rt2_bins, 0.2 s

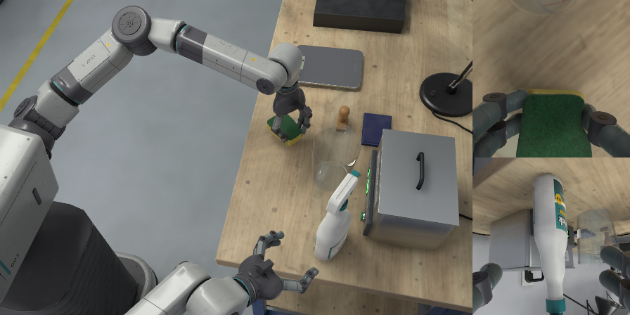R 795 31 166, 49 71 -50, -82 57 0, 84, tips 0 -51 145, 12 50 147, -12 50 147. L 734 434 59, 14 -14 -98, -69 -73 0, 40, tips 0 30 147, 12 -27 147, -12 -28 147. Camera 823 -328 1070, -19 53 -83, 97 22 -8

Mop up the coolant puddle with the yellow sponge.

0 128 128 128 128 128 128 85 128 128 128 128 128 128 128 128 128 135 154 119 126 127 161 205 128 128 128 128 128 128 128 128 128
